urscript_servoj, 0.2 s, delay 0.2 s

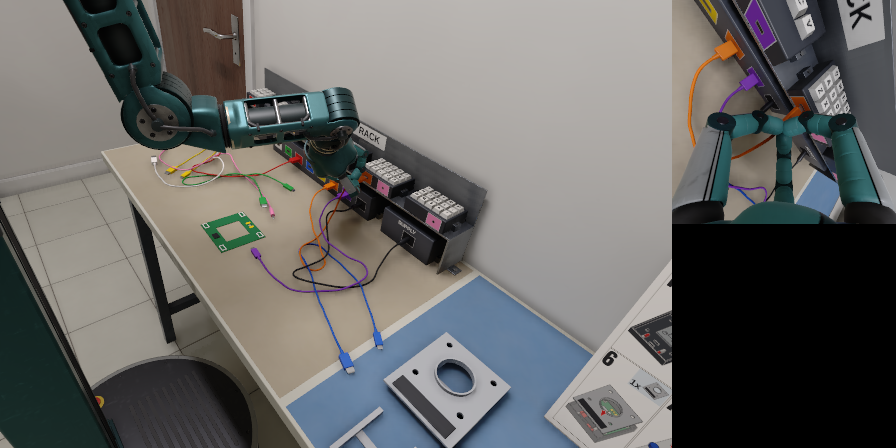R joints 24 8 88 37 -93 27, 518 -82 105, 65 -2 -76, 37 -86 34, 0, tips 0 -9 136, 6 3 135, -9 5 137. Torso joints 813. Base. Camera -30 -603 554, 56 57 -60, 76 -64 9
servoj([0.4159, 0.1315, 1.5349, 0.6436, -1.6271, 0.4641])
rq_move(254)
set_thumb([0.000, -0.009, 0.136])
set_index([0.006, 0.003, 0.135])
set_middle([-0.009, 0.005, 0.137])
set_torso([0.813])
set_base([0.000, 0.000, 0.0000])

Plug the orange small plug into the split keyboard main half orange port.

servoj([0.3988, 0.1742, 1.4823, 0.6417, -1.6097, 0.4720])
rq_move(255)
set_thumb([0.000, 0.000, 0.131])
set_index([-0.002, -0.002, 0.128])
set_middle([0.001, -0.001, 0.129])
